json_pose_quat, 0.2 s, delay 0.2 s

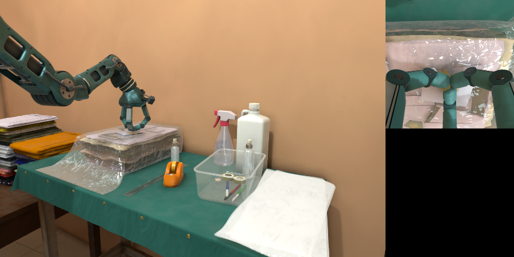R 651 102 129, 0 1 -100, -86 51 0, 1, tips 0 -9 137, 8 4 137, -8 5 137. Camera -76 -643 351, 81 54 -21, 55 -83 0
{"arm": {"position": [0.651, 0.102, 0.129], "rotation": [0.002, -0.496, 0.868, 0.003], "gripper": 0.001, "thumb": [0.000, -0.009, 0.137], "index": [0.008, 0.004, 0.137], "middle": [-0.008, 0.005, 0.137]}}

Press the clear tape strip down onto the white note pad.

{"arm": {"gripper": 0.000, "thumb": [0.000, -0.008, 0.136], "index": [0.005, 0.003, 0.135], "middle": [-0.005, 0.003, 0.135]}}
